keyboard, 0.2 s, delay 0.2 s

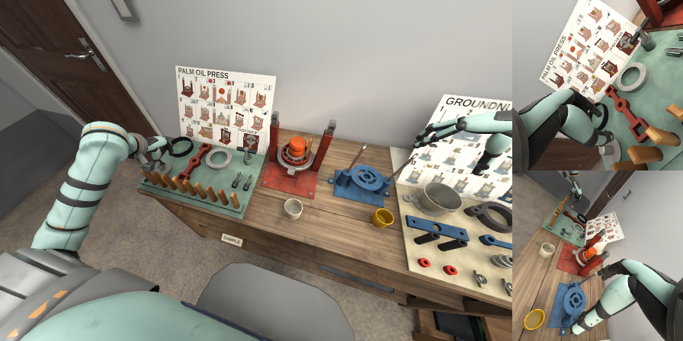R 362 275 217, 0 100 0, -67 0 74, 81, tips 13 -10 103, 18 89 104, 3 90 105. L -316 421 359, -15 99 8, -31 3 -95, 18, tips 12 -18 105, 13 -61 105, 6 -36 62. Base. Head 18 46. Camera 568, -4 81 58, 100 5 0

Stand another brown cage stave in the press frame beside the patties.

L> a35 f7 s6 j1
